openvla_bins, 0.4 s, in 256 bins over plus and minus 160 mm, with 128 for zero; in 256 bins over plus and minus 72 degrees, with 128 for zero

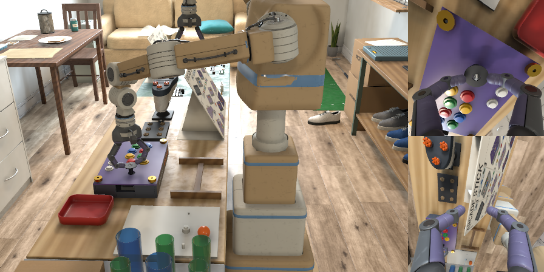R -54 -339 1703, 2 91 42, 100 -6 7, 38, tips 0 -27 146, 0 27 147. L -236 97 1375, 3 91 41, -89 21 -41, 32, tips 0 25 130, 0 -23 131. Base. Camera 749, -2 -90 -43

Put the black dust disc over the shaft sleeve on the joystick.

128 128 128 128 128 128 76 128 128 128 128 128 128 128 130 129 128 128 128 35 128 128 128 128 128 128 128 128 128
